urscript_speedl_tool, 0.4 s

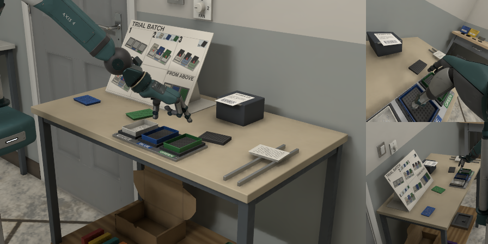R -31 501 1374, 16 91 37, 94 -3 -35, 64, tips 15 -7 125, 15 100 125, 6 44 75. Base. Camera 581, 0 35 94, 100 0 0

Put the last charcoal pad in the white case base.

speedl(in_tool([0.048, 0.179, 0.055, -0.10, 0.29, 0.33]), a=5)
rq_move(75)
set_thumb([0.000, -0.008, -0.003])
set_index([0.000, 0.007, -0.003])
set_middle([0.000, 0.000, 0.000])
set_base([0.000, 0.000, 0.000])
